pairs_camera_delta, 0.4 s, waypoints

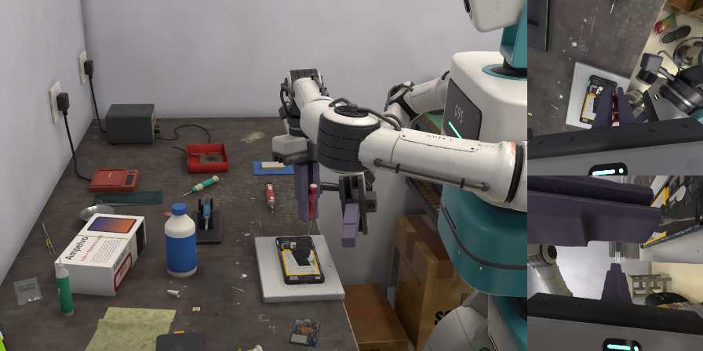R 156 117 1122, -19 44 -87, 15 89 42, 0. L 90 76 1234, 5 95 30, 84 -21 50, 11. Base. Camera 646, 1 -91 -41

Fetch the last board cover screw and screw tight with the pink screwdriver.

R: position x=+0 y=+0 z=+0 rotation rx=+0.1 ry=+0.1 rz=-0.1 grip=+1 | L: position x=-1 y=+1 z=-2 rotation rx=+0.7 ry=-48.5 rz=-21.6 grip=-11 | base forward=+0 left=+0 turn_left=+0.0
